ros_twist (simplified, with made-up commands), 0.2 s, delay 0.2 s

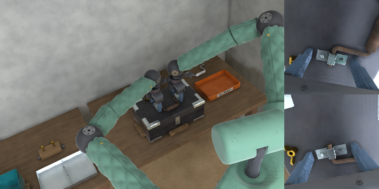R 750 -342 152, 0 0 -100, -97 22 0, 76. L 782 -210 152, 0 0 -100, -97 23 0, 76. Base. Camera -159 486 1413, 59 -39 -70, -64 -76 -12

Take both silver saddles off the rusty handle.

right_twist: {linear: {x: -0.004, y: 0.002, z: -0.002}, angular: {x: 0.00, y: 0.00, z: 0.00}}
right_gripper: {position: 0.037}
left_twist: {linear: {x: 0.002, y: -0.001, z: 0.000}, angular: {x: 0.01, y: 0.01, z: 0.00}}
left_gripper: {position: 0.024}
cmd_vel: {linear: {x: 0.000, y: 0.000}, angular: {z: 0.00}}
